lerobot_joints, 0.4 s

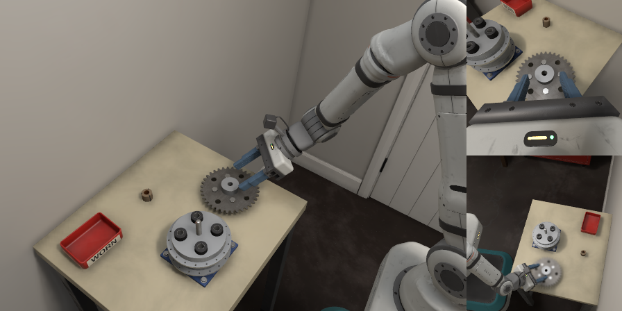R joints 26 25 131 -89 -44 -147, 540 -58 67, 58 50 -64, 65 -76 0, 58. Torso joints 415. Camera 265 510 792, 32 -61 -72, -86 -50 4
{"j1.pos": 25.7, "j2.pos": 24.8, "j3.pos": 131.0, "j4.pos": -88.6, "j5.pos": -44.3, "j6.pos": -147.3, "grip.pos": 53, "t1.pos": 415.4}

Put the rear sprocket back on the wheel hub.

{"j1.pos": 24.8, "j2.pos": 25.7, "j3.pos": 130.5, "j4.pos": -87.2, "j5.pos": -43.9, "j6.pos": -148.0, "grip.pos": 53, "t1.pos": 415.3}
